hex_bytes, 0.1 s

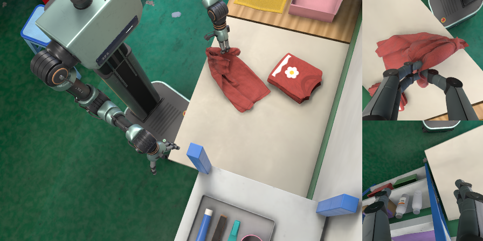R -313 1471 287, 14 98 -11, 64 0 77, 126, tips 0 -75 146, 12 74 147, -12 74 147. L -43 1540 838, 5 96 -28, -37 28 89, 0, tips 0 5 142, 12 -8 145, -12 -6 145. Base. Camera 1695, -15 94 30, 99 16 0

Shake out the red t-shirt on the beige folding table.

80080080080080080000080080080080080080080080080080E7B17BD8118007C1FF2800800800800800800800800800800800800
